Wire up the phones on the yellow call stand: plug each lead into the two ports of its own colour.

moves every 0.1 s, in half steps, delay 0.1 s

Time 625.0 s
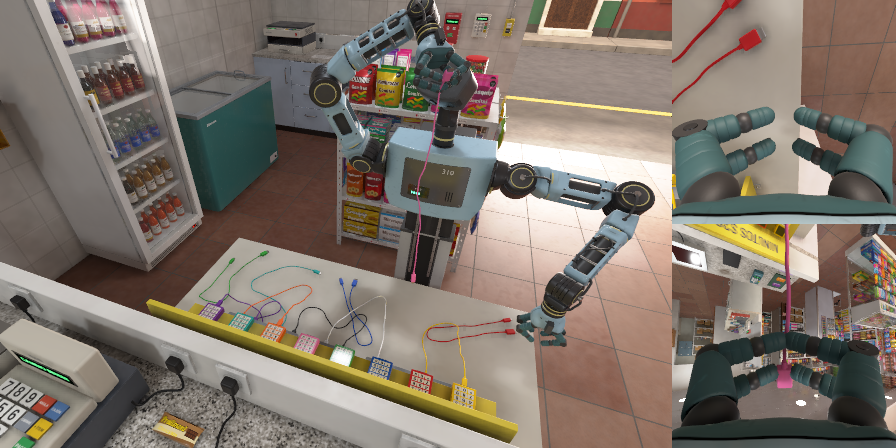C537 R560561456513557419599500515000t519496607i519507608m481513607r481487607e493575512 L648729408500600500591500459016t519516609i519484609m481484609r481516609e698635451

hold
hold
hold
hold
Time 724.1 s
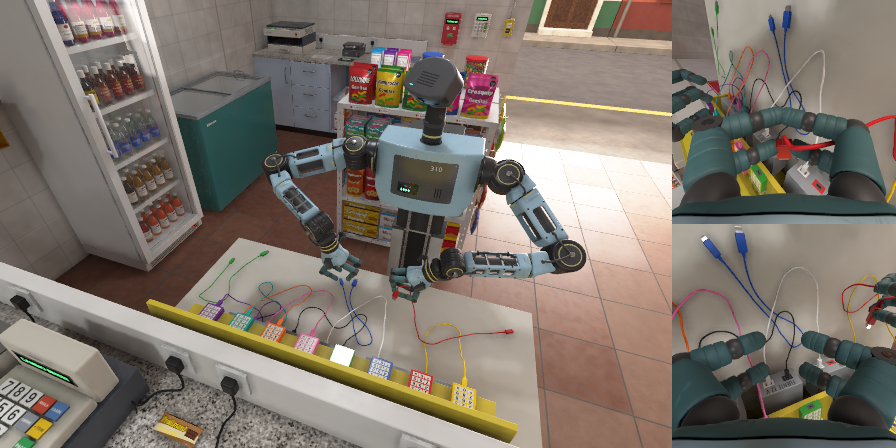C537 R504710459530595496587471461030t519477609i519523609m481523609r481477609e450647527 L546717448431570519569571488000t519503608i519494610m481488608r481513608e660672437

R409496590507494550500
R417494582506494542500
R429494570504496532500
R450496552504498522500
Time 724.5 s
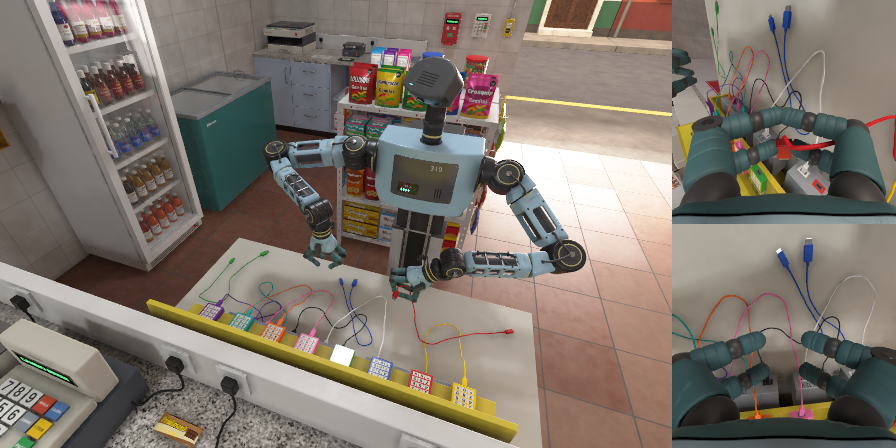C537 R489709472506600499593494463030t519477609i519523609m481523609r481477609e450641539 L546717448431570519569571488000t519503608i519494610m481488608r481513608e660672437

R471498532502498514500
R487500517
hold
hold
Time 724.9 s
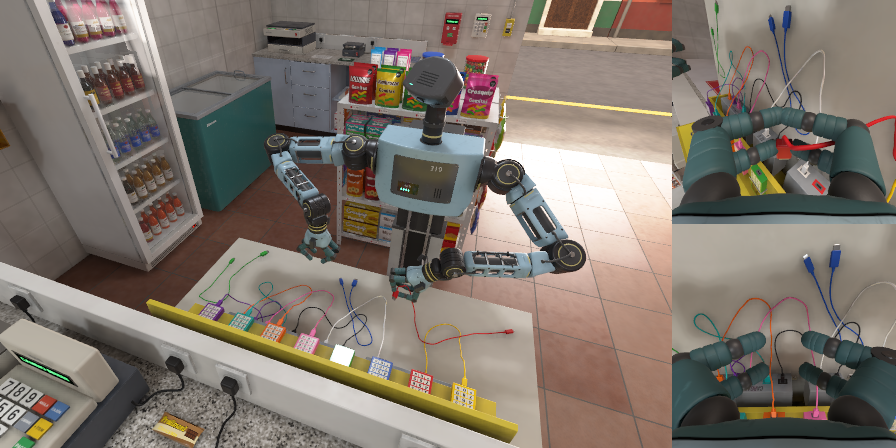C537 R485709476500600500593500464030t519477609i519523609m481523609r481477609e451639543 L546717448431570519569571488000t519503608i519494610m481488608r481513608e660672437

R502498502
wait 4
R504498499
hold
hold
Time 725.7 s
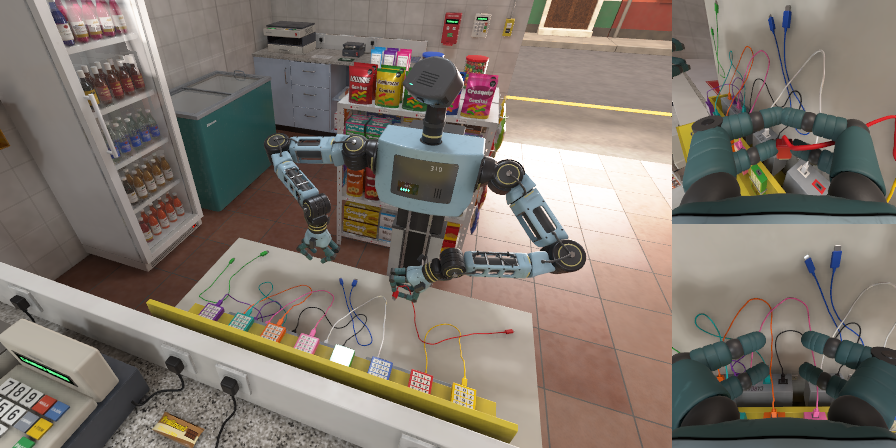C537 R485709476500600500593500464030t519477609i519523609m481523609r481477609e451639543 L546717448431570519569571488000t519503608i519494610m481488608r481513608e660672437

hold
R502500502
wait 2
L502508477497502492500
L503518449488502480500
L501532406474504460500
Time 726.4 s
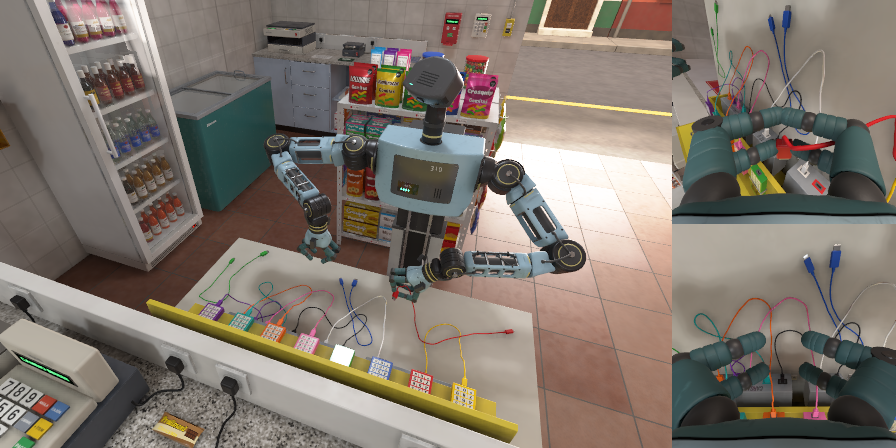C537 R486709476500600500593500464030t519477609i519523609m481523609r481477609e451639542 L546718447432571518570570487000t519503608i519494610m481488608r481513608e659672436

L501546374461506440500
L500566352445508423500
L499586348438508414500
L496604365439506422500
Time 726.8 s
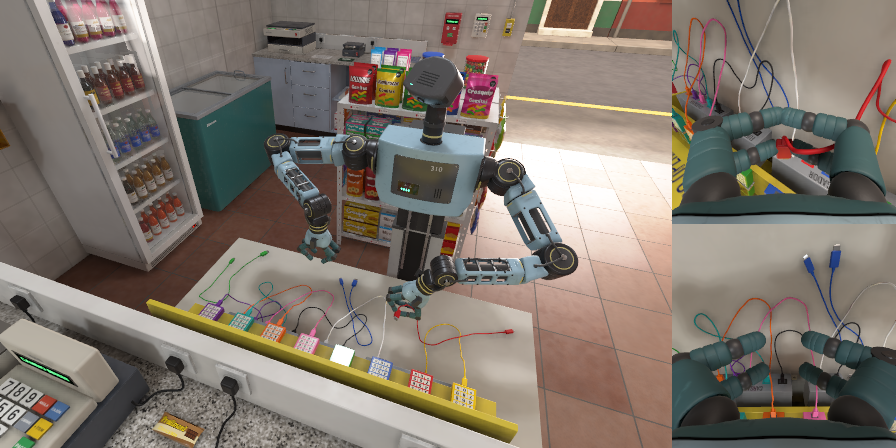C537 R486709476500600500593500464030t519477609i519523609m481523609r481477609e451639542 L546727426460591503587540472000t519503608i519494610m481488608r481513608e641670428

L493612392448504436500
L493600426464502460500
L494578454480502479500e433512510
L498548476
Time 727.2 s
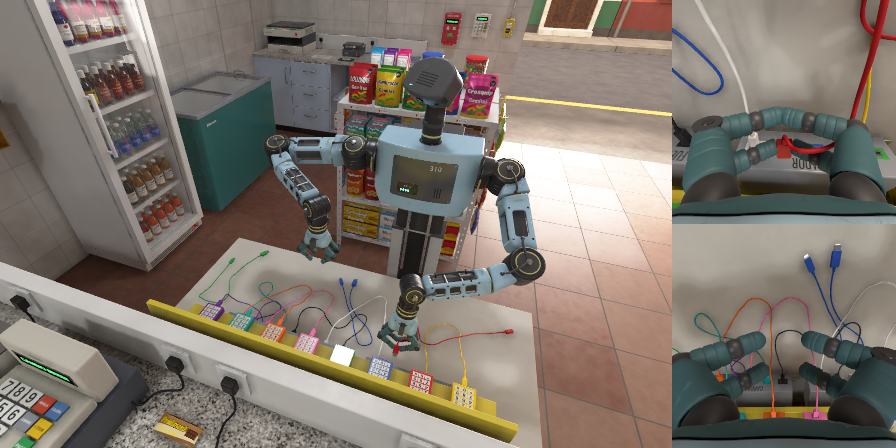C537 R485709476500600500593500464030t519477609i519523609m481523609r481477609e451639543 L545744408492597479594500465000t519503608i519494610m481488608r481513608e623672427

R504498501 L500526488
hold
hold
hold
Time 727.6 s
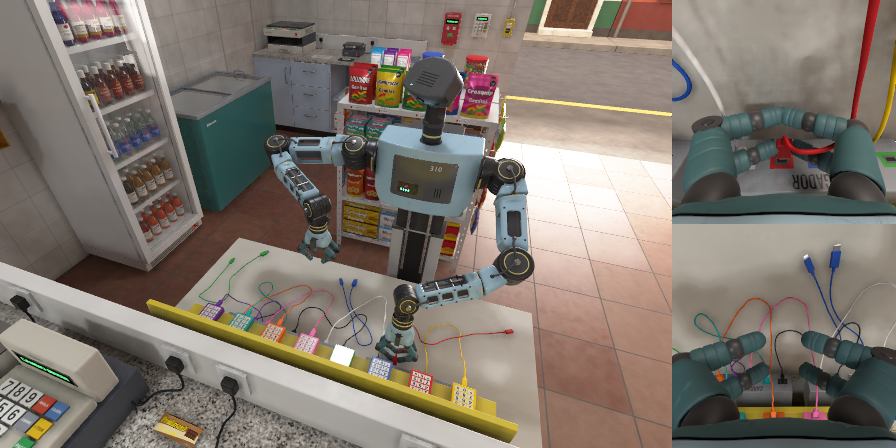C537 R486709476500600500593500464030t519477609i519523609m481523609r481477609e451639543 L545749406493597477593498464000t519503608i519494610m481488608r481513608e621672428

hold
L502500502
hold
L504500501
L504500501
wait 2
R489502484500514500500t500505500i500496500m500496500r500504500
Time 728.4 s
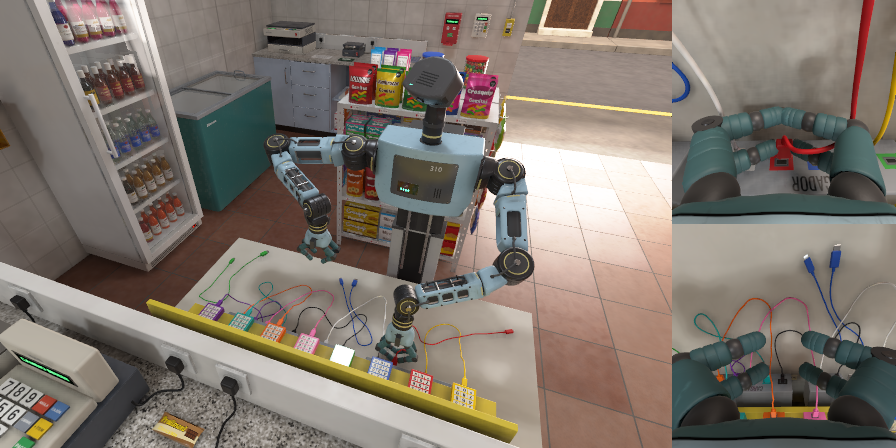C537 R486709476500600500593500464030t519477609i519523609m481523609r481477609e451639543 L545749406493597477593498464000t519503608i519494610m481488608r481513608e621672428

R473508472500532500500
R440520484500560500500t500501500i500497499m500497499r500503499
R413532514500584500500t500506496i500489494m500489494r500511494
R394538542500604500500t500502499i500496498m500496498r500504498
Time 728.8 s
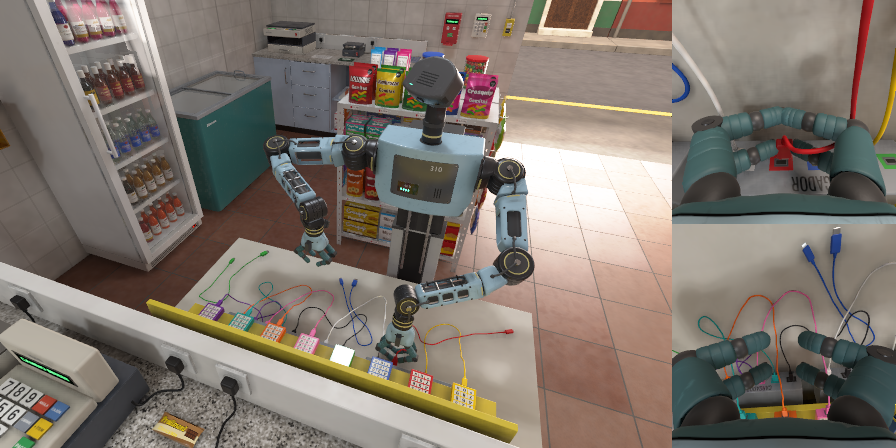C537 R480711473501600500584500446023t519480609i519519609m481519609r481481609e451639543 L545749406493597477593498464000t519503608i519494610m481488608r481513608e621672428

R390538556500616502500t500506497i500492495m500492495r500508495
R392536556500622502500t500498502i500504503m500504503r500496503
R394536554500624502500e514482542
R395536549500624502500e510488535
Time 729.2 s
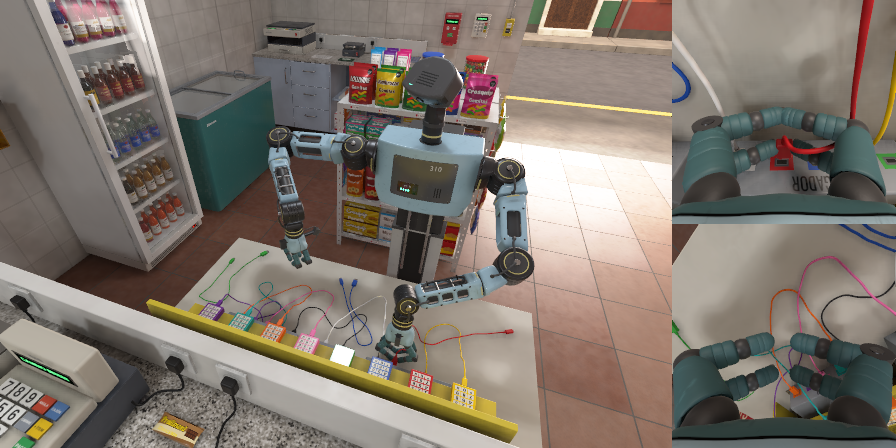C537 R462718481501600500534500406014t519484607i519514606m481514606r481486606e454634552 L545749406493597477593498464000t519503608i519494610m481488608r481513608e621672428

R395534548500624502500e509494527
R395532548500624502500
R391532548500624502500
R387534549500624502500
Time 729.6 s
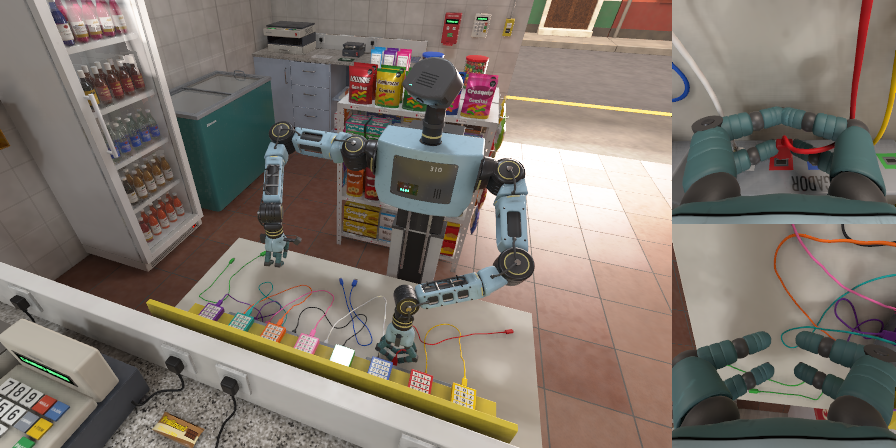C537 R444724489501600500465501406020t519481609i519518609m481518609r481482609e455633556 L545749406493597477593498464000t519503608i519494610m481488608r481513608e622672428

R383534552500624502500
R378536557500624502500
R371536562500624502500
R362538570500624502500
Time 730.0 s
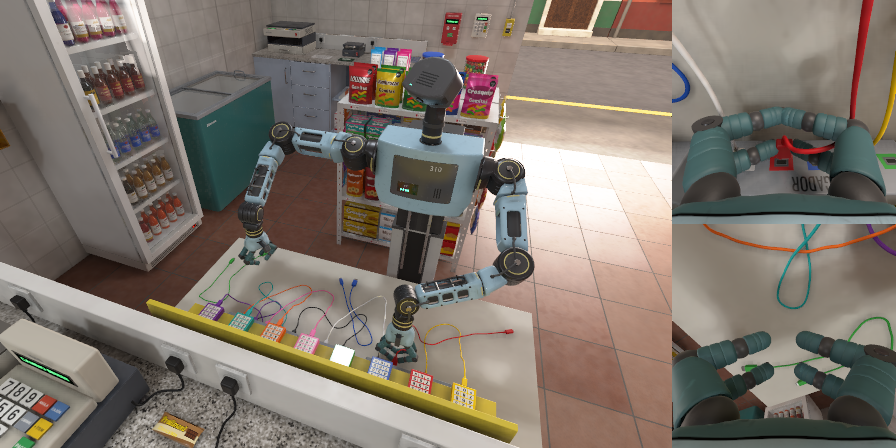C537 R425730497501600500413501451020t519481609i519518609m481518609r481482609e454634554 L545749406493597477593498464000t519503608i519494610m481488608r481513608e622673428

R357544577501622504500
R362554578501610504500
R375566571501592504500
R412568553501560504500
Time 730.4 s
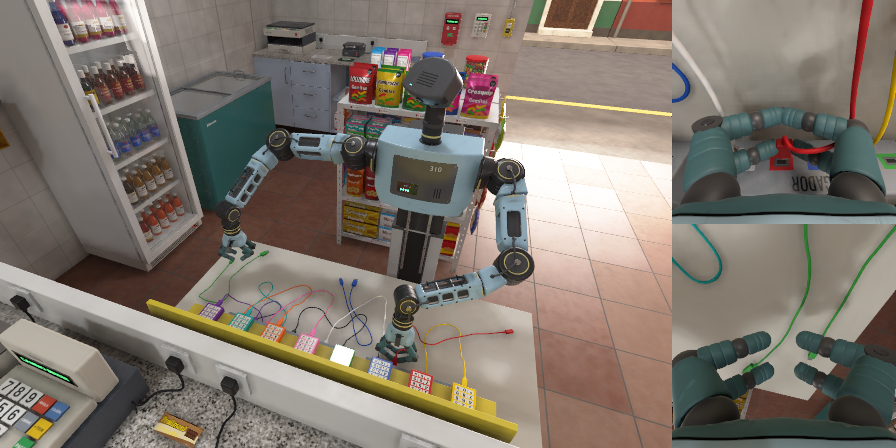C537 R401738509501600500401501516020t519481609i519518609m481518609r481482609e452641546 L545749406493597477593498464000t519503608i519494610m481488608r481513608e622672428

R450562529
R482544513
R497526505
R502512502
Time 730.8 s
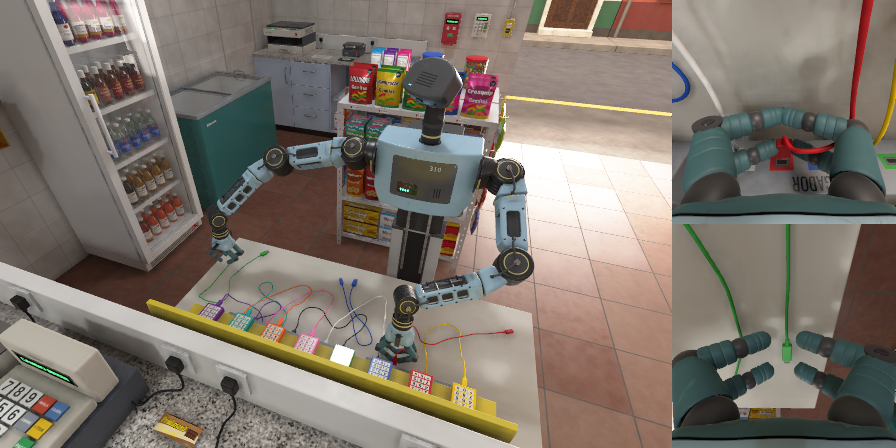C537 R392747514500600500406500535020t519481609i519518609m481518609r481482609e451649538 L545749406493597477593498464000t519503608i519494610m481488608r481513608e622672428

hold
hold
hold
hold
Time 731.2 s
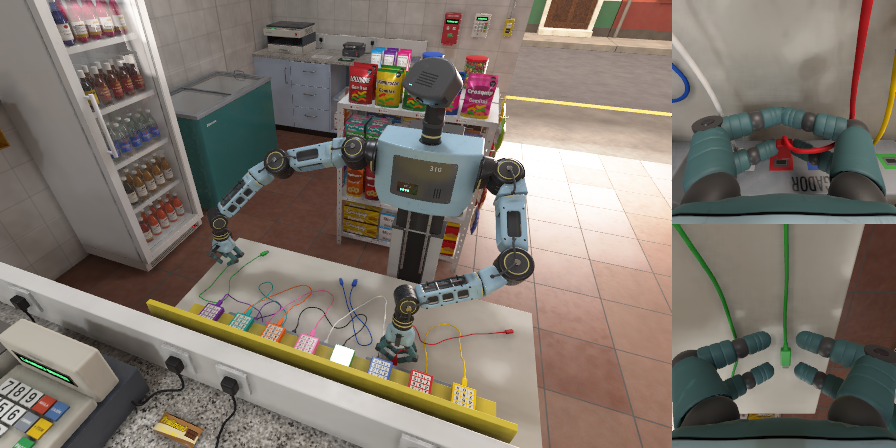C537 R392749514500600500406500534020t519481609i519518609m481518609r481482609e451650537 L545749406493597477593498464000t519503608i519494610m481488608r481513608e622672428

hold
hold
hold
R504496501
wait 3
L500498498498500498500
L497498496
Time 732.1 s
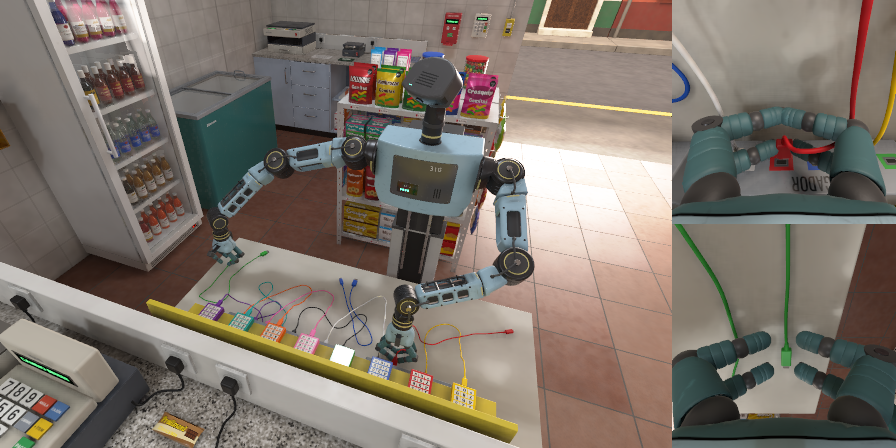C537 R392749514500600500406500534020t519481609i519518609m481518609r481482609e451650538 L545749406493597477593498464000t519503608i519494610m481488608r481513608e621672428

L495500495
L497500492
L498500490
L498498488
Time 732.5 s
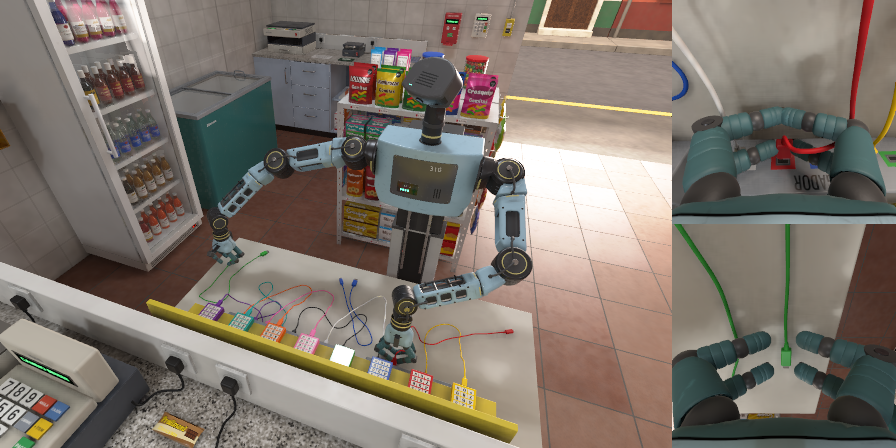C537 R392749514500600500406500534020t519481609i519518609m481518609r481482609e451650538 L544749405494597476593497464000t519503608i519494610m481488608r481513608e620672428

L498498486
L495498485
L495498485
L495498483
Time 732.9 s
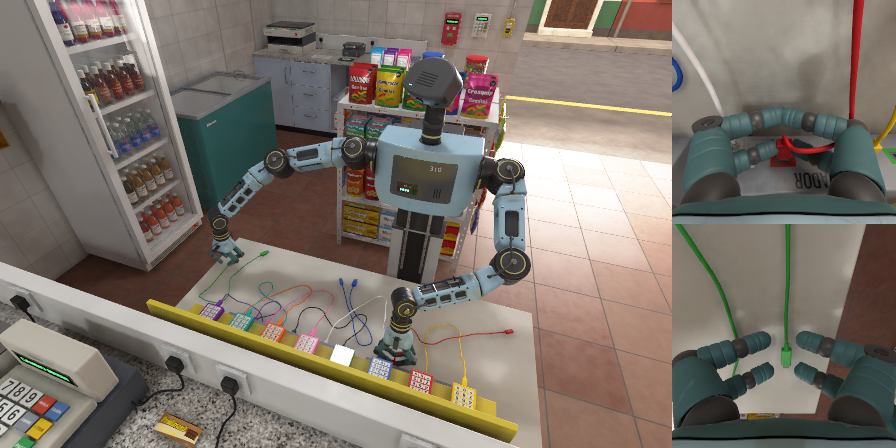C537 R392748514500600500406500534020t519481609i519518609m481518609r481482609e451650538 L543749403494597476593497464000t519503608i519494610m481488608r481513608e619672428

L494498479
L494500477
L496500478
hold
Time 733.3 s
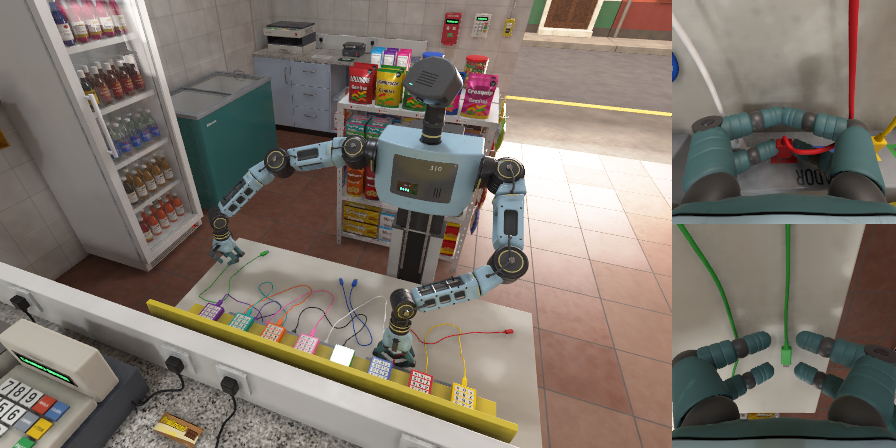C537 R392748515500600500406500534020t519481609i519518609m481518609r481482609e451650537 L543749401494597476593497464000t519503608i519494610m481488607r481513608e617672428

hold
hold
L499498486500500500500
hold
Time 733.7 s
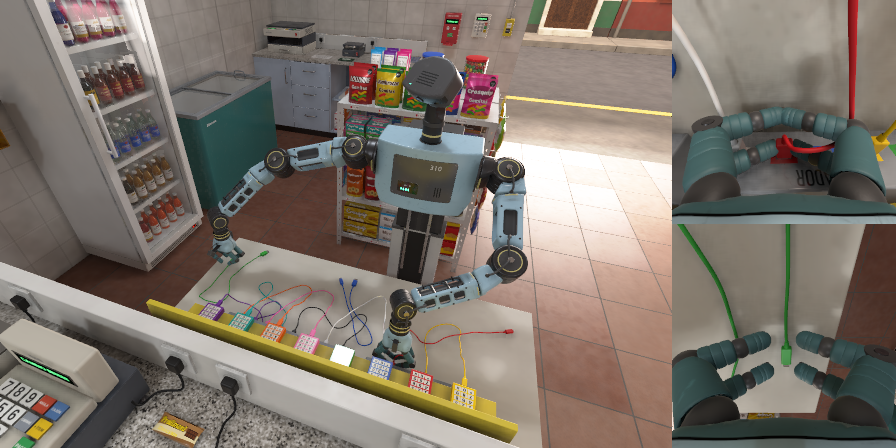C537 R393748515500600500406500534020t519481609i519518609m481518609r481482609e451650537 L543749401494597475593497464000t519503608i519494610m481488607r481513608e617672428

hold
L501498494
L504498499t500484484i500523472m500521478r500478478
L504498501t500491490i500517481m500517485r500483485
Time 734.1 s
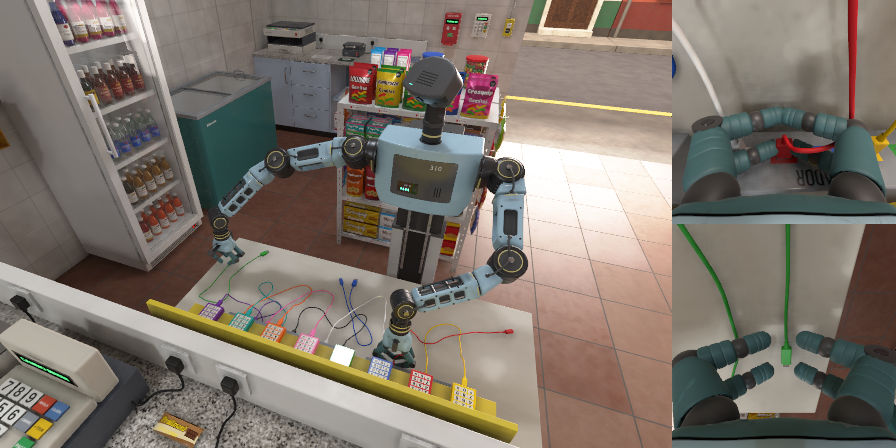C537 R392748515500600500406500534020t519481609i519518609m481518609r481482609e451650537 L543749401494597475593497464000t519503608i519494610m481488607r481513608e618672428

Lt500504497i500502493m500505495r500494495
L504496499t500514500i500489499m500495501r500504501
Lt500514501i500487500m500494501r500505501
Li500488502m500494502r500505501
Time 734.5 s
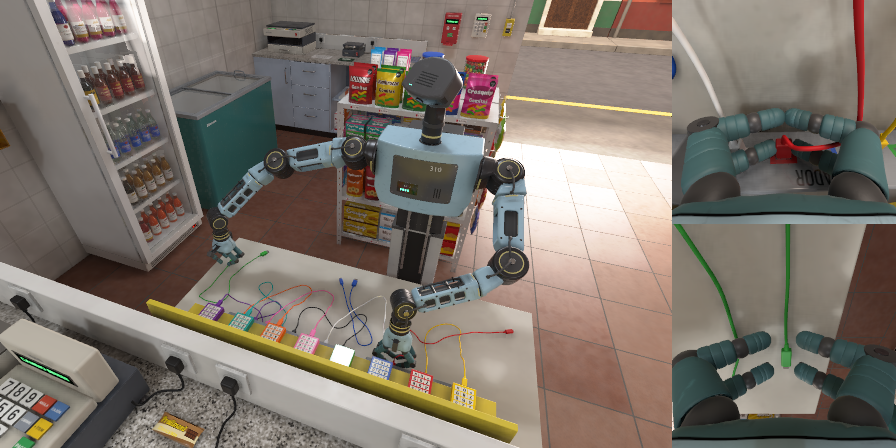C537 R392749514500600500406500534020t519481609i519518609m481518609r481482609e451650537 L543749401494597475593497464009t519514608i519488608m481484608r481516608e618672428

Lr500504501
Lm500499501r500501501
hold
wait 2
R500506498 L503476508t500503501i500497501m500497500r500503500
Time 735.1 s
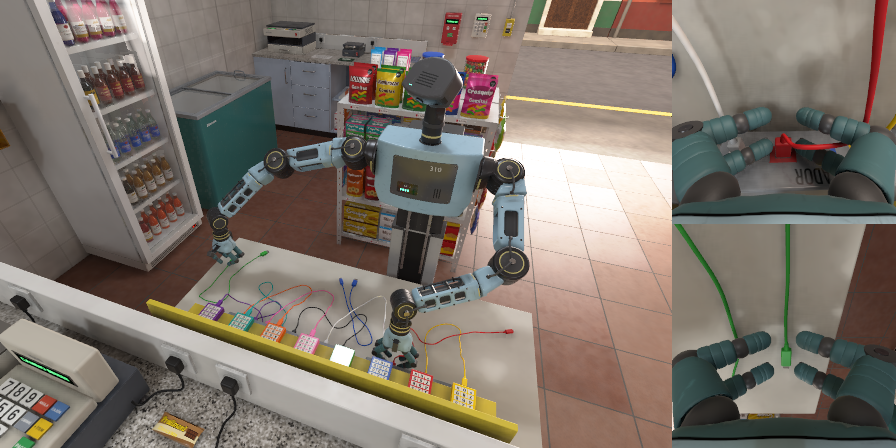C537 R392749514500600500406500534020t519481609i519518609m481518609r481482609e451650538 L543749401494597475593497464021t519518609i519481609m481481609r481519609e618672428

R495518497500502500500 L507448515
R495530497 L515410528t500503500i500497500
R498536498500504500500 L531384539502498500500
R502532500 L565382555508490499500e573460475
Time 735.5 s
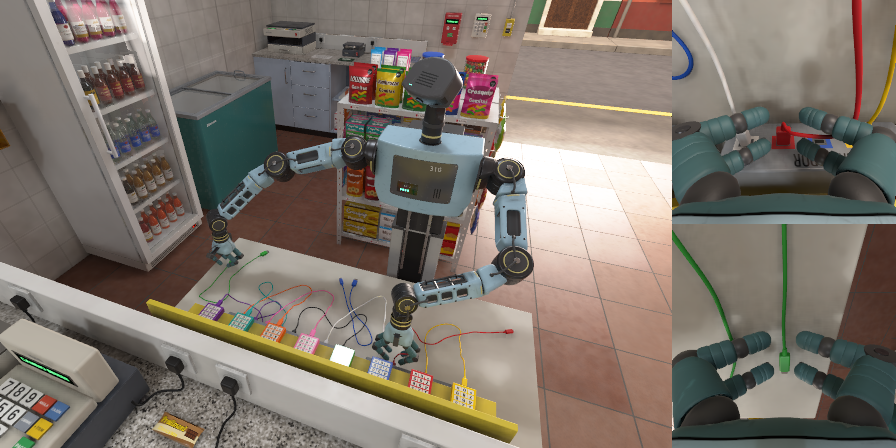C537 R391752514500600500406500535020t519481609i519518609m481518609r481482609e452655533 L544740404494597475593497464026t519521609i519479609m481478609r481521609e623669425

R504524501 L602394567514482498500
R504512501 L634418575519476494500
Rt500504501i500496501m500496501r500505501 L650438578522472496500
R504508501r500504501 L660466575526468495500
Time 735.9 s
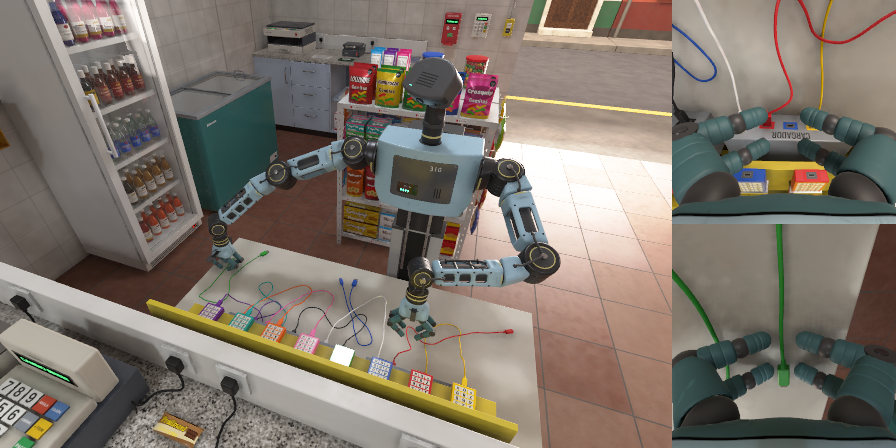C537 R391755514500600500407500536020t519482608i519518608m481518608r481482608e453658530 L560724414496598481596499473027t519522609i519478609m481478609r481522609e641663424

Rt500504501i500496501m500496501r500504501 L663486568526468495500
Rt500504501i500496501m500496501r500504501 L658500563524470496500
Rt500504501i500496501m500496501r500504501 L646506557522474496500
Rt500504501i500496501m500501501r500499501 L618506546516480497500
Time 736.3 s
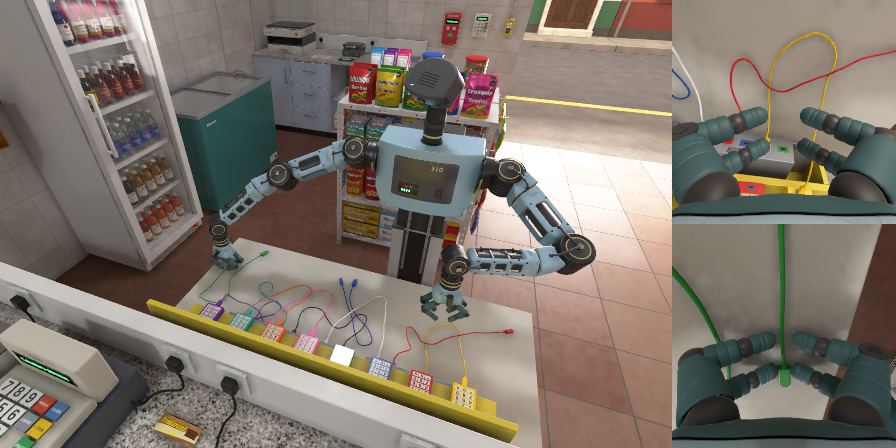C537 R391755514500600500407500536009t519487609i519513609m481514609r481487609e453659530 L586721425499600493599501490027t519522609i519478609m481478609r481522609e665659432

Rt500505500i500495500 L585504533512486498500
Rt500505500i500495500 L553502521508492499500
Rt500505500i500495500 L526500511
Rt500504501i500496501m500501501r500499501 L511500506
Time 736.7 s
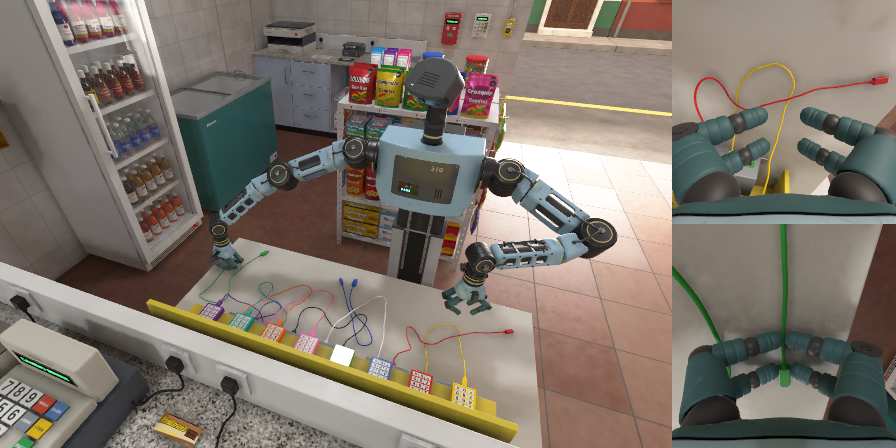C537 R391755514500600500407500536000t519493608i519508608m481513608r481487608e453659530 L599722430499600499600501497027t519522609i519478609m481478609r481522609e675654439

Rt500504501i500496501
Rt500501501i500498501
Rt500506495i500490493m500490494r500510494
Rt500512489i500482483m500481484r500519484
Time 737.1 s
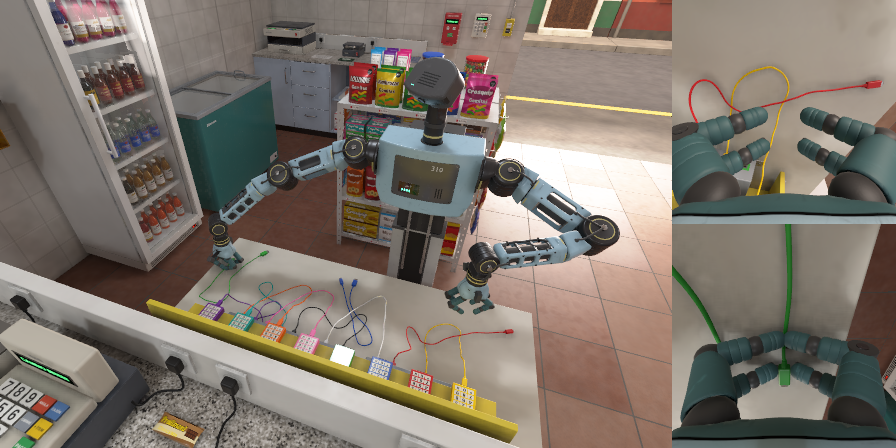C537 R391755514500600500407500536000t519494609i519507609m481514609r481486609e453659530 L601722430500600500600500498027t519522609i519478609m481478609r481522609e675654439

Rt500516483i500477473m500476475r500524475
Rt500515485i500478475m500478477r500522477
Ri500478476
Rm500479478r500521478 L498498502
hold
